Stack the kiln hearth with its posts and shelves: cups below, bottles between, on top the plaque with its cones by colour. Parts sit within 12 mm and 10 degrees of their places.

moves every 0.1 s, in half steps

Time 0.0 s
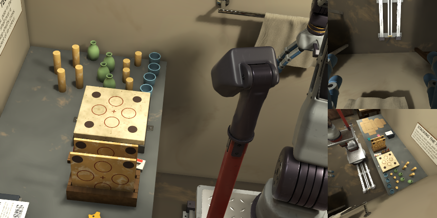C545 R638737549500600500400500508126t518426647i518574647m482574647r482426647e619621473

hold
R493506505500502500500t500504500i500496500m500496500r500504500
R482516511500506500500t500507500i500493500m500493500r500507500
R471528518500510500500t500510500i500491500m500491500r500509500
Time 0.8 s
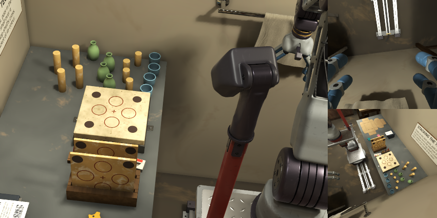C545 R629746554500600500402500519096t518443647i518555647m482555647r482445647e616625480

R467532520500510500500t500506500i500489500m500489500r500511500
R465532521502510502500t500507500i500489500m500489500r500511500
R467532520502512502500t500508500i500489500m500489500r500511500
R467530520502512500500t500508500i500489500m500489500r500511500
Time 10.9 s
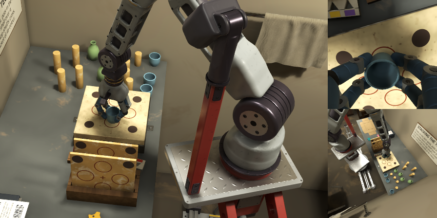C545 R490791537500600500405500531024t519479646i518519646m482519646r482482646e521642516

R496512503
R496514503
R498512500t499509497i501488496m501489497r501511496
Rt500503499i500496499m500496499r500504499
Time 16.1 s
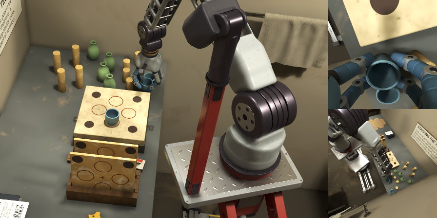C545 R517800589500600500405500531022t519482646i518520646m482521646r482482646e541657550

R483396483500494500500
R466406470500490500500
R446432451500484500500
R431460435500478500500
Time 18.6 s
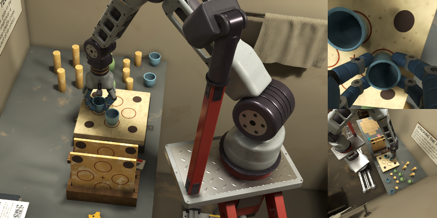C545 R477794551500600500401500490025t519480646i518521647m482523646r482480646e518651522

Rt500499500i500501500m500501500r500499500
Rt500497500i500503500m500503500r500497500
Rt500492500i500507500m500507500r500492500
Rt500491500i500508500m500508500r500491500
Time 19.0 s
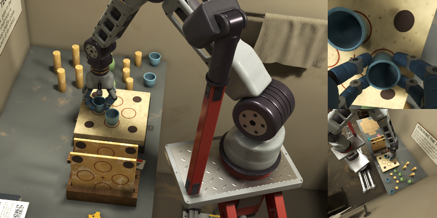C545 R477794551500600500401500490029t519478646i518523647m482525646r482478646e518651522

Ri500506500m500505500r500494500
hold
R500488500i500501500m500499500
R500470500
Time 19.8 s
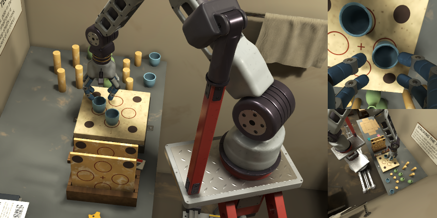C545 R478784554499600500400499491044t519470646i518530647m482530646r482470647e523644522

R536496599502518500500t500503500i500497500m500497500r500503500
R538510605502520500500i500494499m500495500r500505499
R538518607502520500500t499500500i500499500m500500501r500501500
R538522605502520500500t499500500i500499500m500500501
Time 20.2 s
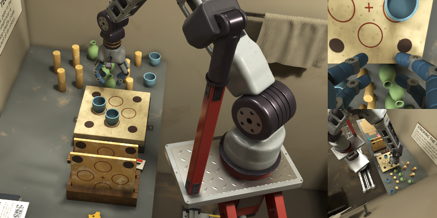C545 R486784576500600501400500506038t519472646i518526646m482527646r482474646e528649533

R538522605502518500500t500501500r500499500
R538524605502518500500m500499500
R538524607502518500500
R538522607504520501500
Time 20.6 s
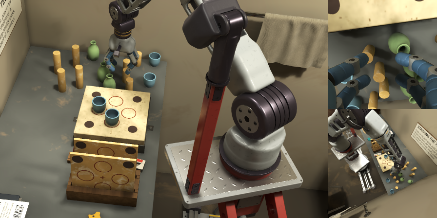C545 R493788595500600502402500517038t518473646i518527646m482528647r482473646e533658545

R538522605504520501500
R537522603504520499500
R537526601502518500500
R536526597502518500500
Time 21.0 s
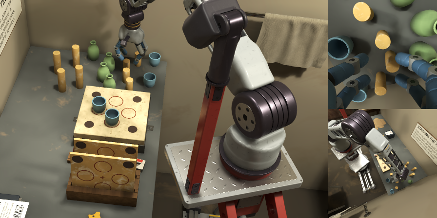C545 R502794619500600503405499532038t519473646i518527646m482527647r482473646e538670556

R529524580502514500500
R518522556502510500500
R509514529
R504506511502502502500
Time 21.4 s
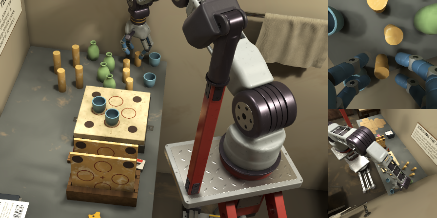C545 R506798632501600504408499539038t519473646i518527646m482527647r482473646e541680562

hold
hold
R500518500
R502536500t500501500i500499500m500497499r500501500
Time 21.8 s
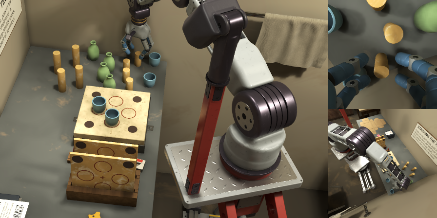C545 R506799632500600505408498540038t519473646i518527646m482527647r482473646e541680562

R504546499t500504500i500495500m500494499r500504500
R502540500t500504500m500495500
R500526500t500504500i500495500m500496500r500504500
Rt500504500i500495500m500496500r500504500
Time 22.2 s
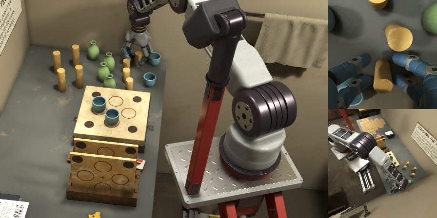C545 R507807632500600505408498540029t519477646i518522646m482522646r482477646e541686563

Rt500504500r500504500
Rm500497500r500504500
R500498498t500503499i500495498m500494498r500505499
R500484498t500508497i500487495m500486495r500513496
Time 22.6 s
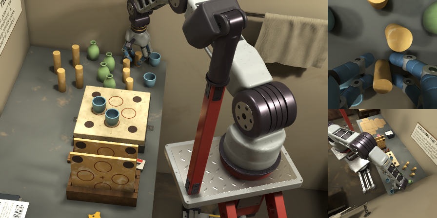C545 R507807632500600505408498540020t519481646i518518646m482520647r482479646e541686563

R500462498500502500500t500513495i500480492m500478491r500520492
R499430492500504500500t500510496i500485494
R499410482500508500500t500493504i500511505m500500501r500502501
R498406456500516500500t500491504i500515506
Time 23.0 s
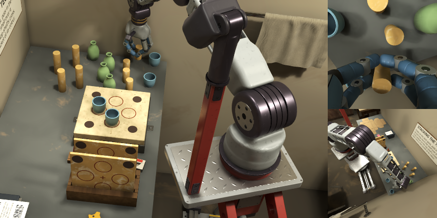C545 R506797631500600505409498541000t519491643i518504641m482518646r482480646e542676560

R498420431500526500500t500492503
R496444409500534500500
R496470401500538500500r500504498
R495490395498538498500
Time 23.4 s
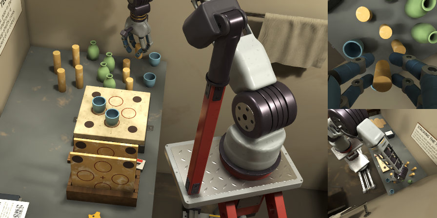C545 R506783613501600505421498561020t519482647i518518647m482520647r482480648e541657550

R495500395498540500500m500497499r500504498
R495504395498540500500r500504499
R495504393500540500500m500496499
R495504395500540500500m500495499r500504499
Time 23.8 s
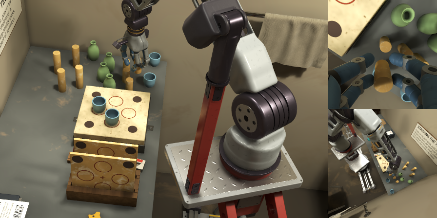C545 R505783592502600504441498580020t519482647i518518647m482521647r482480647e538647540

R495504395498540500500m500495498r500505499
R497504395498540500500
R495504393498540500500m500495498
R495502395500540500500m500494498
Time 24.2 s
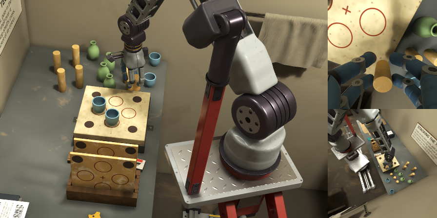C545 R504784570503600504466498594021t519481647i518518647m482520647r482480647e535641531

R495504395500540500500r500506498
R495504395498540500500
R495506395498538500500
R495506397498538500500m500493498
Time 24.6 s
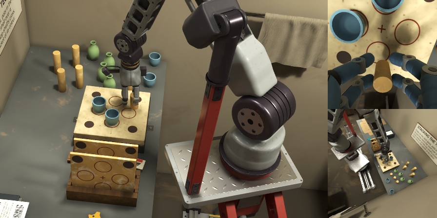C545 R503785549504600502493498600021t519481647i518518647m482520647r482480647e531637521

R496508403500536500500r500507498
R498510423500530500500
R498512447498520500500
R499510474498512500500m500492498
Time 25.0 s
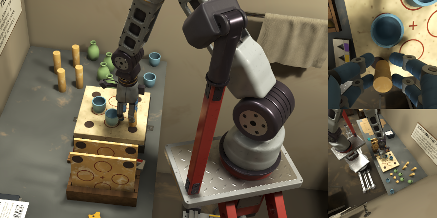C545 R502786534505600502512497599021t519481647i518518647m482520647r482480647e527636513

hold
Rr500508498
hold
Rm500492498r500508497
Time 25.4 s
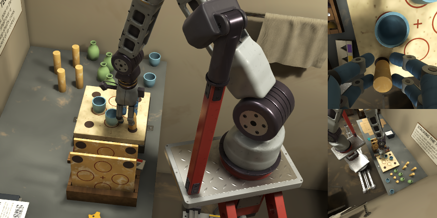C545 R502787532504600501516498599021t519481647i518518647m482520647r482480647e526636513

R502502500499498504500
R506506501498498511500m500491498
R507508503500500510500r500508497
R505510503t500498500i500502500m500493497r500507497
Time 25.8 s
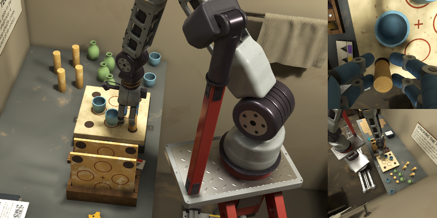C545 R503789532499600500515500599021t519481647i518518647m482520647r482481647e527636515

R502508500500502502500t500495500i500506500m500497497r500503498
Rt500493500i500507500m500500497r500499498
Ri500506500m500501498r500498499
Rm500502499r500498499
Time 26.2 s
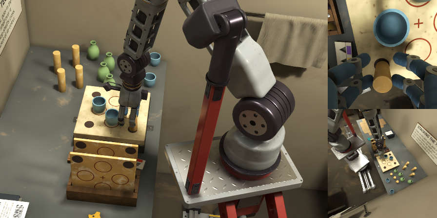C545 R503790532499600501516500599034t519475647i518525647m482520645r482479645e527637515

Rm500503500r500498500
Rm500504501r500496501
Rm500504502
Rr500497501
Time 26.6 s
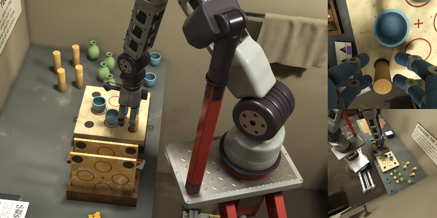C545 R503790532499600501516500599036t519474647i518526647m482524646r482475646e527636515

hold
hold
R500482500
R500462502
R501434508500498500500
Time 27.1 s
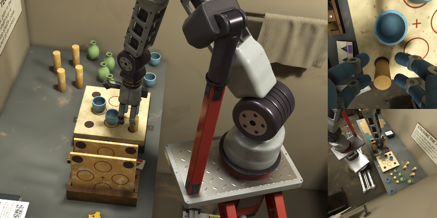C545 R503786532499600501516500599036t519474647i518526647m482526647r482474646e529634514

R504424522500494500500t500498500i500502500m500502500r500498500
R510432543500486500500t500495500i500505500m500505500r500495500
R516460564500478500500t500494500i500506500m500506500r500494500
R522494585500472498500i500504500
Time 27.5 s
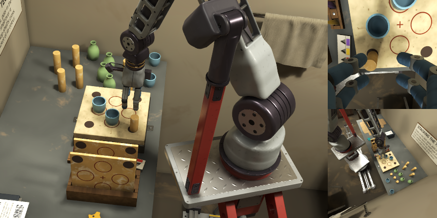C545 R505773540498600501507500600044t519470647i518530647m482530647r482470646e539626512

R524520599500466498500
R525538605500464498500
R525544601500464500500
R523548602502466500500
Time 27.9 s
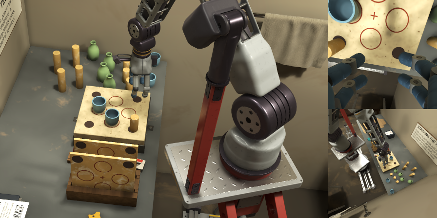C545 R510779560499600499483500598048t519468647i518532647m482532647r482468646e541634526

R525548601502466500500
R525548601502466500500
R525546601500466500500
R523548602502466500500
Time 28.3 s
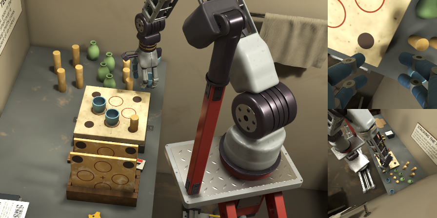C545 R515789581499600499460500591048t519468647i518532647m482532647r482468646e542645541

R524548599502466500500
R524548595502466500500
R523546589502468500500
R515540568502476500500
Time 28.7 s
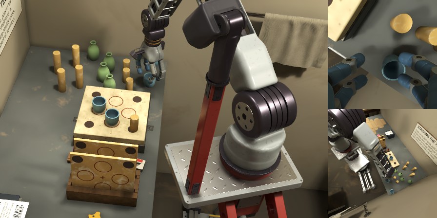C545 R519798598499600499441500581048t519468647i518532647m482532647r482468646e545658553

R510532543502486500500
R504516520502494500500
R501506508
R500500500500500500500
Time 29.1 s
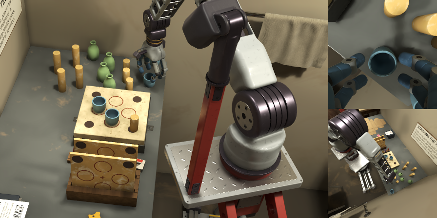C545 R521803606500600500434500575048t519468647i518532647m482532647r482468646e546664557

hold
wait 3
R498514500
R498528500500498498500t500502500i500498500m500498500r500501500
R498536500t500505500i500495500m500495500r500505500
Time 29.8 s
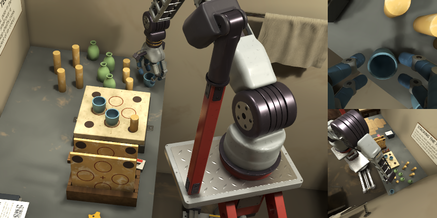C545 R521806606500600499434500575047t519468647i518532647m482532647r482468646e545666558

R498530500t500505500i500495500m500495500
R500520500t500505500i500495500m500495500r500505500
Rt500505500i500495500m500495500r500504500
Rt500505500i500495500m500495500r500504500
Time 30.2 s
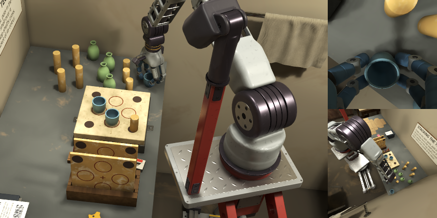C545 R521810606500600500433501575036t519474647i518526647m482527647r482473646e544669559

Rt500505500i500495500m500495500r500504500
Rt500505500i500495500m500495500r500504500
Rt500505500i500495500m500495500r500504500
Rt500500499i500499500m500499500r500504501
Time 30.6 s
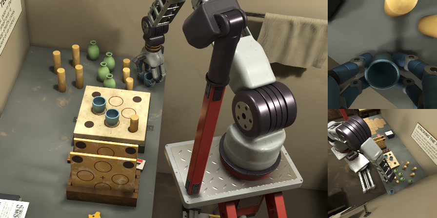C545 R521810606500600500433501575026t519479647i518521647m482521647r482478646e544669559

R500498500t500499499r500504500
R500484498t500504499i500495499m500495499r500502499
R497464496t500509498i500489496m500489496r500507497
R492434487500496500500t500511497i500486495m500485495r500511496
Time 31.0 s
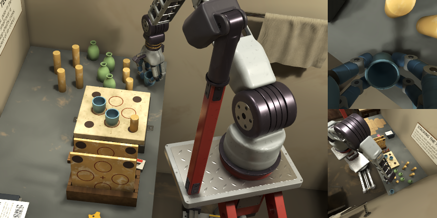C545 R521807606500600500433501575024t519480647i518520647m482520647r482480646e545666558

R481418475500490500500
R465420452500480500500m500488496
R451438432500472500500
R442462415500466500500
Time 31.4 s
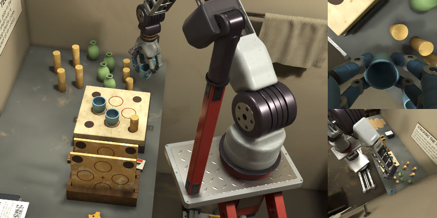C545 R514792597500600500425500566023t519480647i518519646m482519646r482480646e543653548

R437480410500462500500
R434494406500460500500
R434496406500462500500
R436500408500464500500
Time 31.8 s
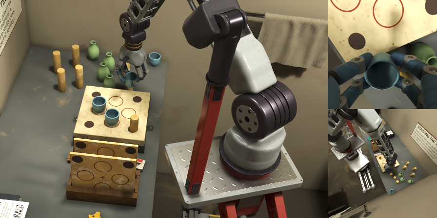C545 R501789578500600501410500543023t519480647i518519646m482519646r482480646e534648537

R442504415498466500500
R456508435498472500500
R470510457500482500500
R486508478500492500500
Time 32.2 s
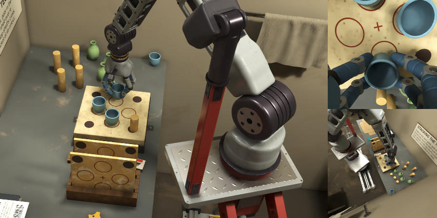C545 R492790565500600501403500525023t519480647i518519646m482519646r482480646e527647530

hold
R500500500498500502500
hold
hold
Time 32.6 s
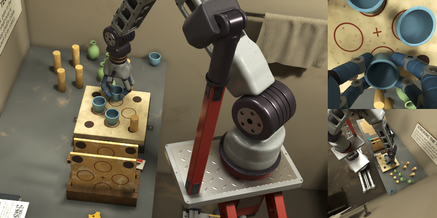C545 R491791563500600500403500524023t519480647i518519646m482519646r482480646e527647530

R498506500
R496512501
R496516501
R498512500t499507498i500491498m500491498r500508498
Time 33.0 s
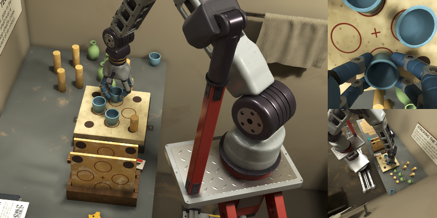C545 R490793563500600500403500524023t519480647i518519646m482519646r482480646e526649530

Rt500502499i500497499m500497499r500503499
R500502500500502500500t500499500i500501500m500501500r500499500
hold
Rt500499500r500499500
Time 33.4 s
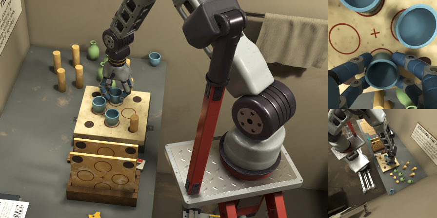C545 R490794563500600500403500525026t519479647i518521647m482521647r482479646e525649531

Rt500499500i500501500m500501500r500499500
Rt500497500i500503500m500503500r500497500
Rt500493500i500507500m500508500r500493500
Rt500492500i500508500m500508500r500492500
